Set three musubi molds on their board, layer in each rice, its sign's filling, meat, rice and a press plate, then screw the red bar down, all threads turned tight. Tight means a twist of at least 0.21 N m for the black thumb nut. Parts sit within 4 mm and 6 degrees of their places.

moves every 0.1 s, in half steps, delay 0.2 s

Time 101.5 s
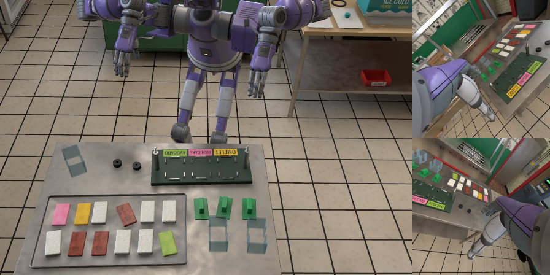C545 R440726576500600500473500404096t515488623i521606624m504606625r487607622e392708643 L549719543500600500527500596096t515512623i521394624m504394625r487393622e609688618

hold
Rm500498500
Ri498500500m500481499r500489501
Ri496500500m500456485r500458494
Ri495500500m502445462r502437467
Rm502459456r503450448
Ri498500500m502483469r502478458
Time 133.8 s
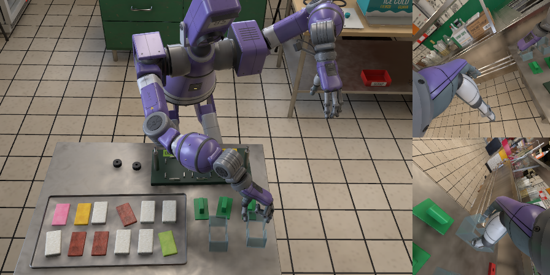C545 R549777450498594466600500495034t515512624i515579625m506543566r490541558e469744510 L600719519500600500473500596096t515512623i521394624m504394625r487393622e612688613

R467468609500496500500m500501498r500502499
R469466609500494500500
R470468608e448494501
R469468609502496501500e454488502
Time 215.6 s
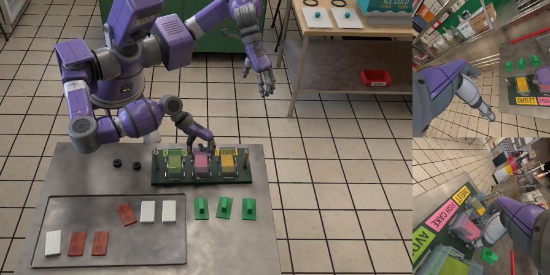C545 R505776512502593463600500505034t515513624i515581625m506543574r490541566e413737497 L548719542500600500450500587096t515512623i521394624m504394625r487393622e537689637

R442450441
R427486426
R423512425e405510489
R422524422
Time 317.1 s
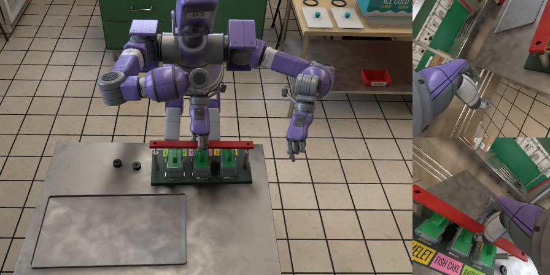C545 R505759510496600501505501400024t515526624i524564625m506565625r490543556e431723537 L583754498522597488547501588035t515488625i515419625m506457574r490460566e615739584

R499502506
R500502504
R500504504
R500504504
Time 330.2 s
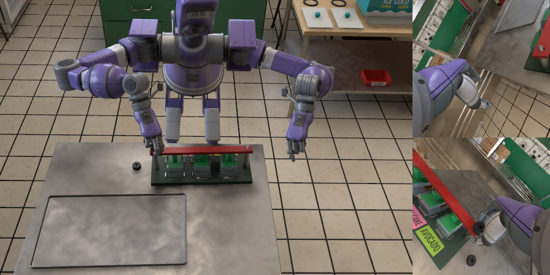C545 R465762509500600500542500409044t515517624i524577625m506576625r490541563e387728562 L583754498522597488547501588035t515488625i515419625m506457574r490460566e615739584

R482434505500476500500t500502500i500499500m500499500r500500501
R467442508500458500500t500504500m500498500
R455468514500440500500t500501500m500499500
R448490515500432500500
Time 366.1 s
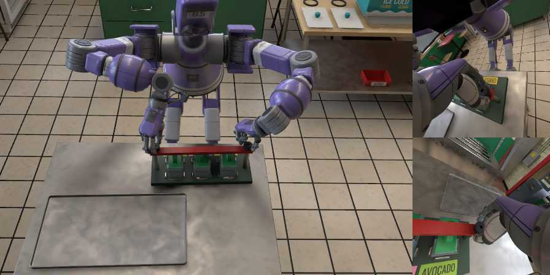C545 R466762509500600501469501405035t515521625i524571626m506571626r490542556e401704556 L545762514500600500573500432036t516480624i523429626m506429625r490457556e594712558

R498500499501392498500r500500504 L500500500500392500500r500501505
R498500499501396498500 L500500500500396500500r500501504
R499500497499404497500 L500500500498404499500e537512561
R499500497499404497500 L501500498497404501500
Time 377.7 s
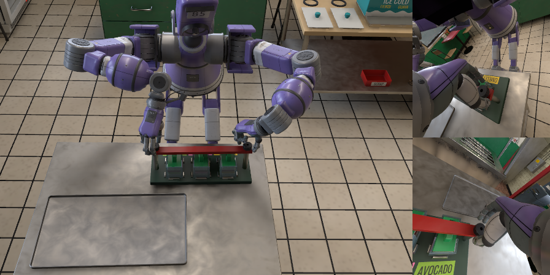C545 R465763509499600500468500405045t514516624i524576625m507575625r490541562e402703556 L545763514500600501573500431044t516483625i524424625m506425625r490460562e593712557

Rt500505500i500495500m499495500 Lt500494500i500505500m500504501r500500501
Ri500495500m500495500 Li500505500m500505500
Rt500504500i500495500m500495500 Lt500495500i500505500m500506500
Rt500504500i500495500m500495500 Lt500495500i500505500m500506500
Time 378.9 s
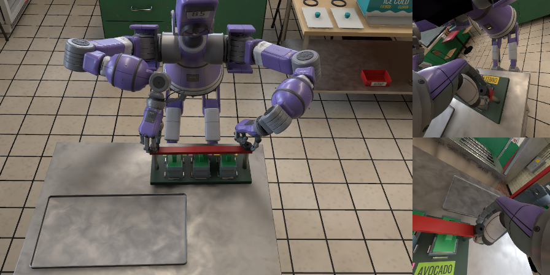C545 R465763509500600500468500405027t515521624i524562626m506564626r490540566e402703556 L545763514500600501572500431027t515477624i524436626m507435626r490460566e593712557

Rr500500497 Lt501477493i498511496m500513494r500500497
Ri498488496m499488495r500500497 Lt501478494m500513495r500500497
R500500500500518500500m500488495r500500497 L498500499500518500500r500500497
R500500500500542500500t502522494r500500497e536486480 L498500499500542500500
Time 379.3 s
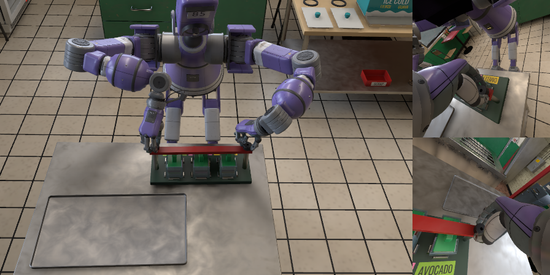C545 R465763509500600500468500405023t515525624i524561625m506563625r490540564e402703556 L545763514500600501572500431023t516474624i523437625m506436626r490460563e593712557

R500500500500558500500t503525492i498487495m500486494r500500497 L498500499500556500500t501476493i499512497m499513495r500499497
R500500500500560500500t505529491i498486495m499484493r500501497 L498500499500560500500t498473491i498513496m499514494
R500500500500560500500t508530490m499483492 L497500501500560500500t496471489i498516495m499515494r500499498e463498475
R500500500500560500500t511530490m499482492r500501498 L497500501500560500500t495470488i498517494m500515493r500499498
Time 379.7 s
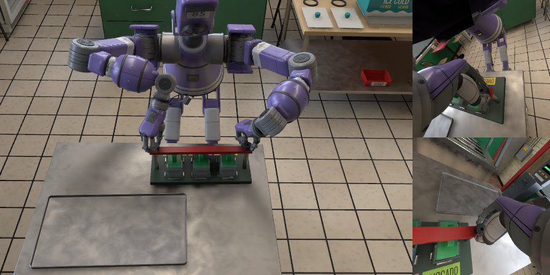C545 R466763509500600500447500415022t511525624i524559625m506564626r490540560e407702552 L545763514500600500554500416023t520474624i523436625m506437625r490459559e589712554

R500500500500560500500t514530490r500501498e547492481 L499500502500560500500t492470488i498517494
R500500500502560501500 L499500502500560500500m500513494r500499499
R500500500502542501500t517530490m498480491r499501499 L499500502500542500500t489470489r500499499
R502500501500520500500t519530490 L499500502
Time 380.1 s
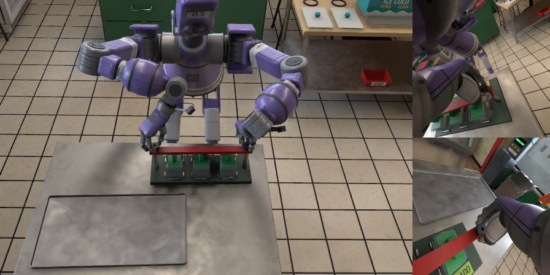C545 R465763509500600500417500444020t506526623i525557625m508565626r490542557e417701548 L544763513500600500516500401021t524473624i524436626m506439625r490458556e582712549

Lt486470488
Rt522530489m496479490r500501500
Rt518526491i497491496m496481491 Lt487474490i498515495m501510495
Rt508511498i499496498m499492497 Lt494489497i499506498m501504498
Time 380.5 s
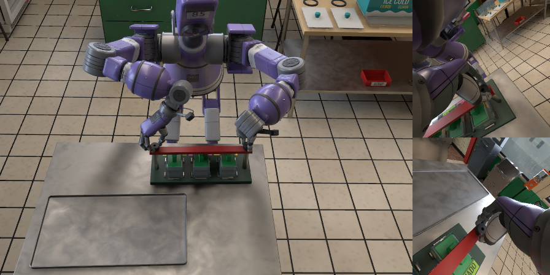C545 R465763509500600500408500460020t505526623i525556624m509565626r489542556e421701546 L544763514500600501498501400020t525473624i524436626m505440625r490457555e580712548

Rt499499500i500499500m502500500r500499500 Lt500501500i500499500m500499500
Rt499499500i500501500m502501500 Lt500501500i500499500
Rt500498500i500501500m501501500 Lt499501500i500499500m499498500
Rt501498500i500502500m501501500 Lt499501500i500498500m500497500
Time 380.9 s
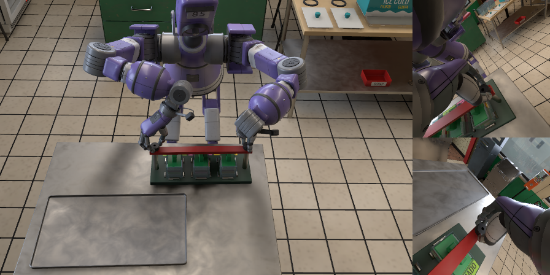C545 R465763509500600500408500460021t504526623i525558625m508566626r489543556e421701546 L544763514500600500498500400022t526474624i523435626m505440625r490457555e580712548

R500500500t501496500i500505500m501503499 Lt498504500i500496500m500494500r500500501
Rt505492501i500515500m500509499r500499505 Lt493509500i500491500m501487500r500502505
Rt508493501i498518500m498510499 Lt491509500i500492500r500503506
Rt508497501i498511500m498505500r500499505 Lt493504500m501492500r500502507
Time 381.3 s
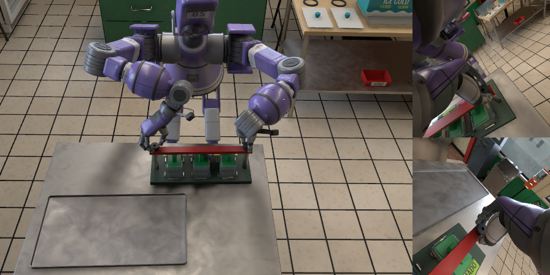C545 R466763509500600500408500460027t505523623i525561625m509569626r489542556e421701546 L544763514500600500497500400028t525476624i523432626m505436625r490457556e580712548

Rr500499505 Lt496500500m501497500r500501505
Rt503501500r501499505 Lr500500504
Rm499499500 Lt499499500
R499500502500498500500 L503500499500498500500t499499500
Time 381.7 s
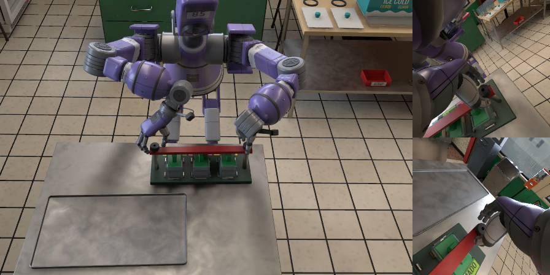C545 R466763509500600500408500460045t513517624i524576625m507577625r490541562e421701546 L544763514500600500497500400045t517484624i523425626m506424625r490460563e580712548

R498498504500494500500r500500501 L504500500500494500500
R498490504500494500500 L504490500500494500500e502488505
R499478502t500498501i500502501m500502500 L502474501t500501500i500498500m500499500e496474507
R495454506t500492501i500507501m500507500 L504448500t500507500i500493500m500493500e487444514
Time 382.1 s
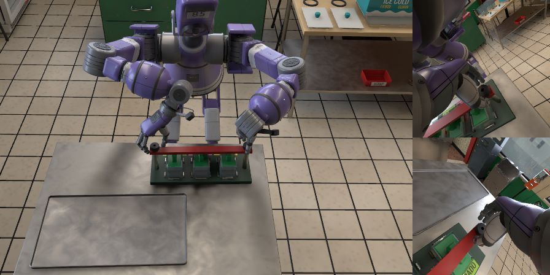C545 R465763509500600500409500459044t514518624i523576625m506576625r490540566e420701546 L544763514500600500499500400044t515482624i523424626m506424625r490460566e580712548

R489432513t501487500i500513500m500513500 L511424501t500513500i500487500m500488500e473414523
R474420530t501486500i500513500m500513500 L522410500t500514500i500486500m500486500e459392533
R460426550 L533414501t500510500e446392538
R453430555 L531432500e446414534
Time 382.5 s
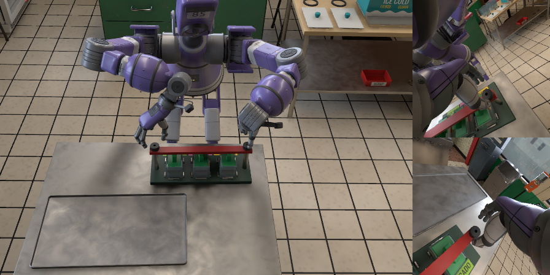C545 R464754510500600500409500458058t515511625i524583626m506583626r490540566e419696549 L546753514500600500500500400056t515488624i523417626m506417625r490460566e578701551

R455438551 L523456502498500499500e466448524
R467454540e466476541 L512482503
R481470526e482478531
R491486513
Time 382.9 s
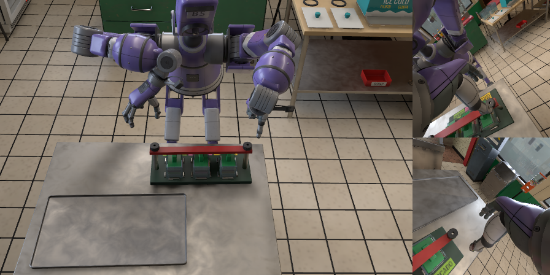C545 R455739521500600499409500457076t515501625i524592626m506592626r490540566e409690558 L551739514499600500500500400076t515498624i524408626m506408625r490460566e568684557

L501500498
R498500499
hold
hold
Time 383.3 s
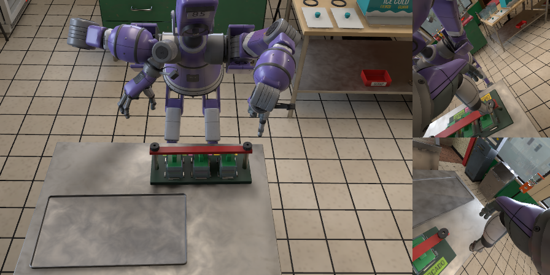C545 R453735524500600500409500458076t515501625i524592626m506592626r490540566e406688563 L552738514500600500500500400076t515499624i524408626m506408625r490460566e568684558

hold
hold
hold
hold
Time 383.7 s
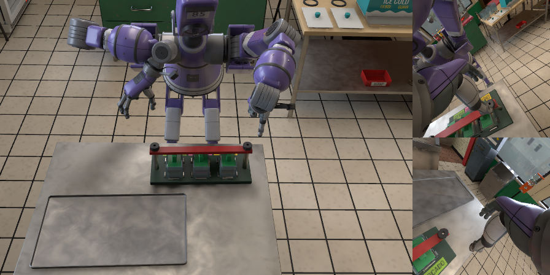C545 R453735524500600500409500458076t515501625i524592626m506592626r490540566e406688563 L552738514500600500500500400076t515499624i524408626m506408625r490460566e568684558

hold
hold
hold
hold
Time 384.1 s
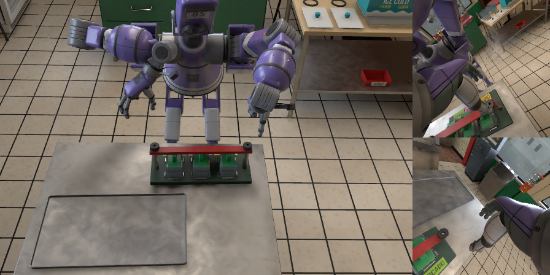C545 R453735524500600500409500458076t515501625i524592626m506592626r490540566e406688563 L552738514500600500500500400076t515499624i524408626m506408625r490460566e568684558

done
